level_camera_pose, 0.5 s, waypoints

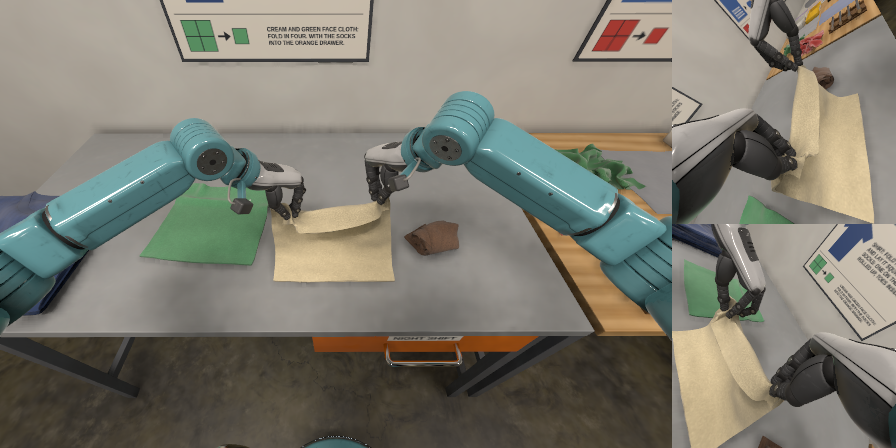R 82 384 413, -1 100 3, -52 -3 85, 0, tips 15 36 125, 21 48 125, 5 50 126. L -96 426 407, 2 100 2, -74 3 -67, 2, tips 16 -40 124, 21 -55 127, 4 -59 123. Base. Head 0 49. Camera 1398, 0 75 66, 100 0 0
R520596353499600503448497585000t500500500i500500500m500500500 L476607352502600502426503433002t500500500i500500500m500500500 B500500500 E500500

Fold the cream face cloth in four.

R520606363498600503448497585000t505540479i497474485m500486491 L476616362502600502426503433000t504463478i497530484m500506497
